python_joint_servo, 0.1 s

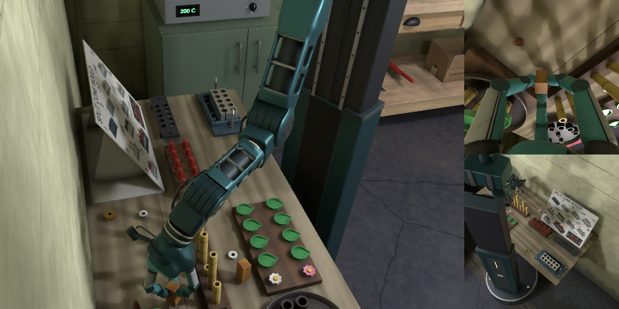R joints -14 19 77 -19 -60 -150, 553 84 891, 0 0 -100, -98 20 0, 21, tips 0 -20 152, 16 9 152, -16 9 152. Torso joints 811. Base. Camera 910 544 1741, -57 -51 -64, -70 71 6
arm.servo_j([-0.246, 0.324, 1.347, -0.336, -1.039, -2.613])
arm.gripper.move(0.021)
arm.move_thumb(0.000, -0.020, 0.152)
arm.move_index(0.016, 0.009, 0.152)
arm.move_middle(-0.016, 0.009, 0.152)
torso.move(0.811)
base.move(0.000, 0.000, 0.000)

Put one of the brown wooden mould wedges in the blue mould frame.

arm.servo_j([-0.246, 0.327, 1.483, -0.314, -1.172, -2.664])
arm.gripper.move(0.007)
arm.move_thumb(0.000, -0.010, 0.147)
arm.move_index(0.003, 0.002, 0.145)
arm.move_middle(-0.004, 0.002, 0.146)
